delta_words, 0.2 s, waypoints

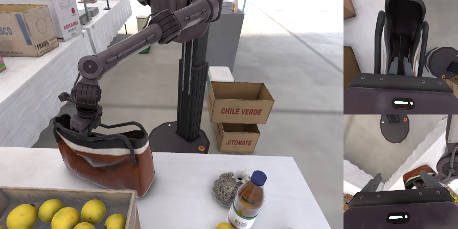R -151 138 891, 0 100 0, 68 0 -73, 110. L -313 547 564, -29 95 12, 37 0 93, 14. Camera 746, 1 62 78, 100 -1 0

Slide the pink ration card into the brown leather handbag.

R right 0 tipaway 0 L right 3 up 17
